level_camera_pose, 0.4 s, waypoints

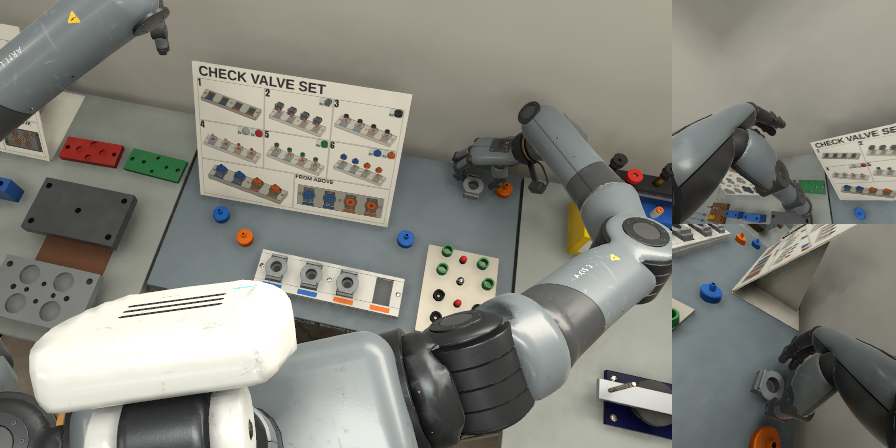R 304 987 564, -1 100 0, -90 0 43, 55, tips 17 11 124, 27 83 125, 6 83 125, -13 40 67. L -243 526 562, 0 100 0, 21 0 -98, 96, tips 17 13 122, 29 -106 123, 6 -107 125, -18 -107 121. Camera 1032, 0 91 42, 100 0 0
R576747391499600500410500543055t500500500i500500500m500500500r500500500 L439632391500600500521500402096t500500500i500500500m500500500r500500500

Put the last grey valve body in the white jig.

R576750391500600500410500543050t500506500i500495500m500495500 L439632391500600500520500402096
